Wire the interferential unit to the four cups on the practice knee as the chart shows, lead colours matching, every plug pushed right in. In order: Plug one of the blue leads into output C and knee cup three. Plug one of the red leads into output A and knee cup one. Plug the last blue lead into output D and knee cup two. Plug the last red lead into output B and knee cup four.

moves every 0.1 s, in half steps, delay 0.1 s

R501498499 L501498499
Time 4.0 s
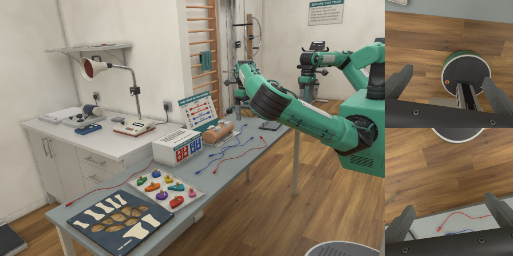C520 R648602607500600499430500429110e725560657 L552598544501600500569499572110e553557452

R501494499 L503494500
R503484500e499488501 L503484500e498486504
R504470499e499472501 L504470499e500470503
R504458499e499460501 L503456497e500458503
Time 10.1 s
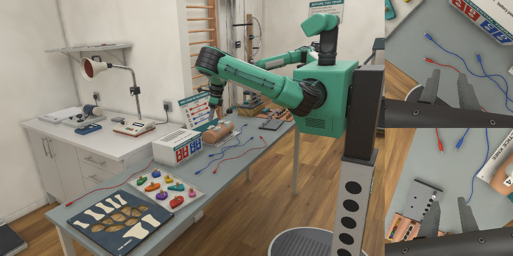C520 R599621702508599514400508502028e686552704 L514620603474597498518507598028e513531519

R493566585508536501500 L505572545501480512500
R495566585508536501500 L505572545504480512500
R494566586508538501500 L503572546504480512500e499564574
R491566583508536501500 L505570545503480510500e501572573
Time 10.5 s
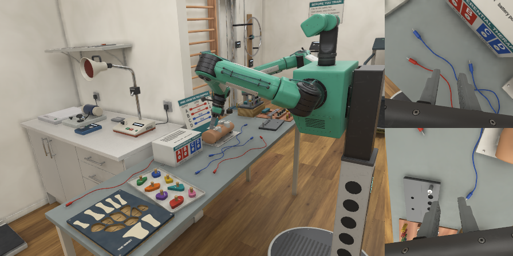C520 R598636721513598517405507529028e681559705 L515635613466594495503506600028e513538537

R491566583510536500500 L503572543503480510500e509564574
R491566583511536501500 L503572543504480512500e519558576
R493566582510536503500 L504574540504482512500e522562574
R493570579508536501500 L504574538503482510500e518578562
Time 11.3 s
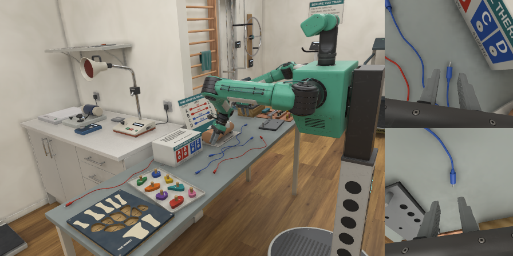C520 R596667755523595519432502574028e659577703 L515667631454588486473502596028e519567563

R498532501504512502500 L502526499502494503500
R499516496e481516492 L501514494e500528500
Re482506494 Le496520498
R498496497500500500500
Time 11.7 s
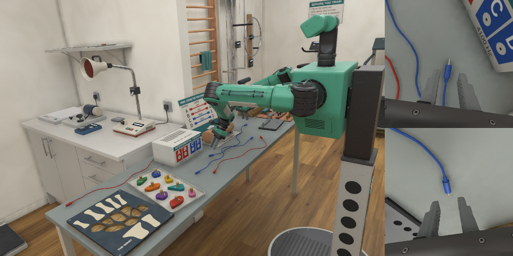C520 R595676757524595519440500580028e654583702 L516674632453587484468500595028e521574566

hold
hold
hold
hold
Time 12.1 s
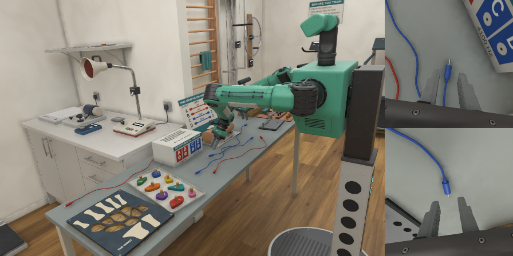C520 R595676757524595518440500580028e653583702 L516675631453587484468500595028e520575566

R501494494 L500496497
R502492493 L501496494
L501496494
hold
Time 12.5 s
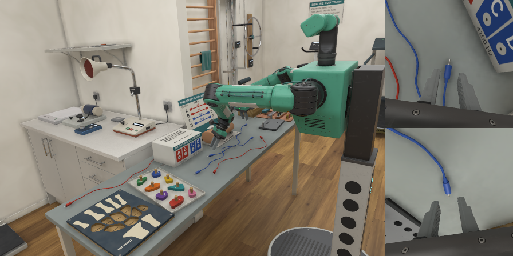C520 R595675757524595518440500580028e654582702 L516674631453587484468500595028e520575565

hold
R500512497 L496512498
R500528497 L493526498498502501500
R502538496 L493536498
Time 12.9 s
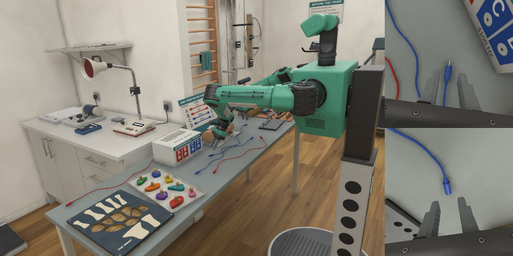C520 R595677757524595518440500580028e653583702 L515676631453587484468500595028e520575565

R502540496 L494538499e505544503
R500536497 L498534497e502544496
R500528497 L499528496e502540496
R500518497 L499520496
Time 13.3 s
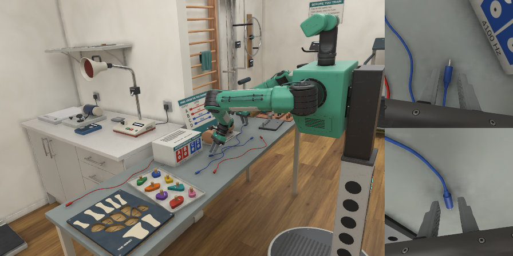C520 R595686757524595518440500580028e650588700 L514684631452586484469501595028e521582566

R501510494 L500512497
R500502497
hold
hold
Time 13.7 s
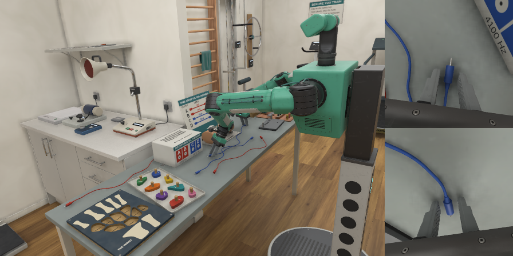C520 R595688757524595518440500580028e649591699 L514686631452586484469501595028e521586565

hold
R502496496502500499472 L500498497501500502472
hold
R502496496500500500500
R500496497
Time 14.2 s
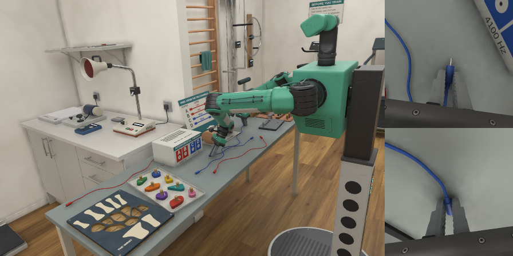C520 R595688757525595519440500580011e649591699 L514686631452586484469500595012e521586566

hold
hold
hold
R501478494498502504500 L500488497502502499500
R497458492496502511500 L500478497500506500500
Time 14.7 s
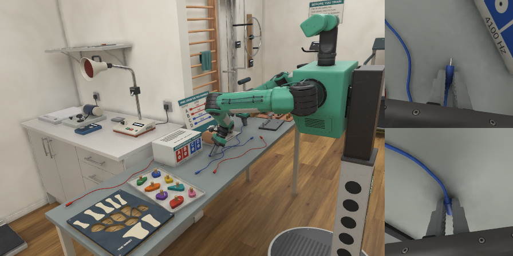C520 R595688757525595519440500580011e649591699 L514686631452586484469500595011e521586566

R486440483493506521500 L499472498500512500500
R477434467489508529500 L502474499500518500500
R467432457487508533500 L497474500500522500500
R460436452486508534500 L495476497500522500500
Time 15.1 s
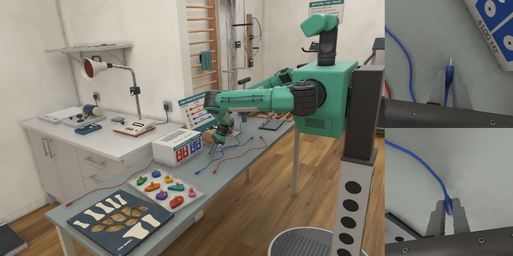C520 R592678754512598513443496582013e658584703 L514681631451586488477500597011e519582563

R455442449486510534500 L493476495500522500500
R452444446486510534500 L491476495500522500500
R454448445486508534500 L489478493500522500500e489476483
R452448446486508534500 L488480491500522500500e490476485
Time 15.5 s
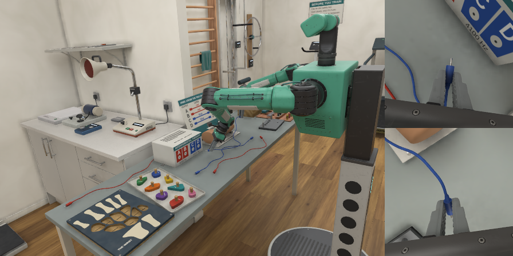C520 R583666744488599504451491587011e669579705 L513677631449586496493500600011e517577559

R451448444486508534500 L488482491500522500500
R450448443486508534500 L487482490500522500500
R450454443486510534500 L484484490500522500500
R448456439486510534500 L483486488500522500500
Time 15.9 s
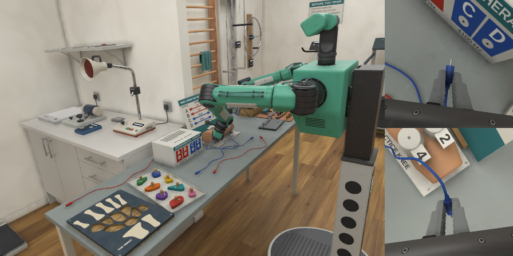C520 R572655733464593496459488590011e677578706 L510673630449586505510500600011e514572555

R448462437486508534500e510506500 L483488488500522500500e485500461
R445464436486508534500e503510500 L483488488500522500500e478512456
R445470436486510534500 L481490489500522500500
R444476435487510535500 L480490490500522500500
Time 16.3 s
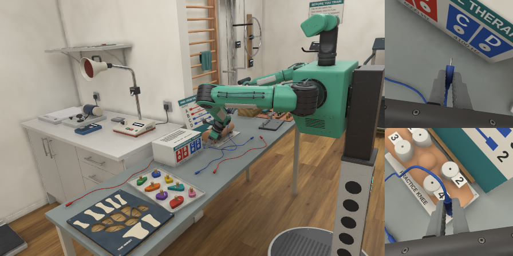C520 R561647720442581490468489594011e681579706 L506671628451586513526501597011e510572547

R444484435489508534500 L481494489500522500500
R444486435487508533500 L481496492500522500500
R444492435486508534500 L479500496501522502500
R445496433487510535500 L479504499503522500500e493514478
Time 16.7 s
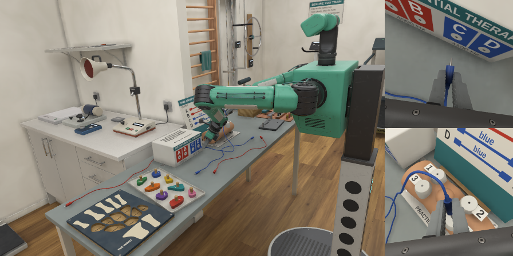C520 R549643707424564488477491597011e680584706 L502670626454586520541501591011e508570540

R445502436489510534500e464520496 L482510504502524499500e492528473
R447504435487508533500e445492498 L484512505500522500500e495528481
R454510445488506530500e436478496 L489514506500520500500
R468518459491508525500e442490494 L492512506500516500500
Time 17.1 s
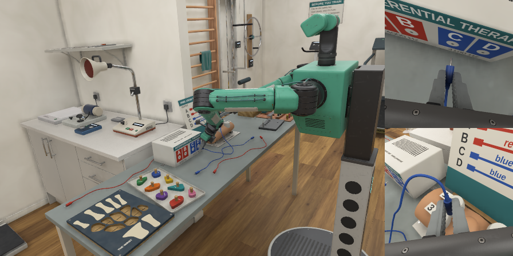C520 R537644694410542488485496599011e673586705 L498672627458586528556500583011e506574535

R483522475494506518500e467516493 L494510505500510500500
R496522488496504511500e485530494 L497508505500506500500
R502512496498502507500
hold
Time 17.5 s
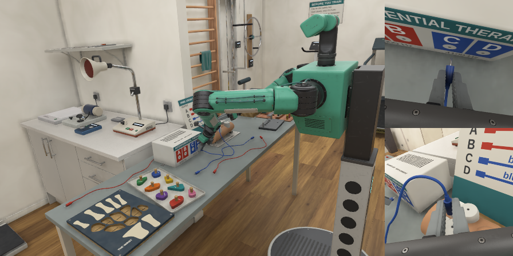C520 R532649689405529490489500599011e666587704 L496674629461586531563501578011e506575535

hold
hold
R502508493 L490502497501500502500
R505516491501500502500 L482502496
